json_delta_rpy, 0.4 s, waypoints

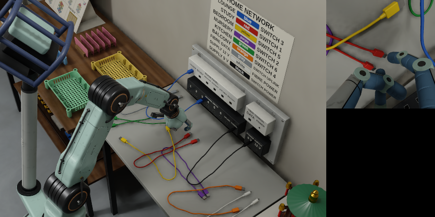R 537 119 66, 38 9 -92, 90 20 39, 31, tips 0 28 102, 18 11 147, -18 10 146. Base. Camera -269 -919 1465, 40 59 -70, 83 -56 1

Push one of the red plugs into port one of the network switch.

{"arm": {"position": {"x": 14.6, "y": 0.6, "z": -7.3}, "rotation": {"roll": -0.1, "pitch": -0.6, "yaw": 0.2}, "grip": 0.21, "thumb": {"thumb_x": 0.0, "thumb_y": 0.0, "thumb_z": 0.5}, "index": {"index_x": -0.1, "index_y": 0.0, "index_z": 0.0}, "middle": {"middle_x": -0.2, "middle_y": -0.1, "middle_z": 0.1}}, "base": {"forward": -0.1, "left": 0.0, "turn_left": 0.0}}
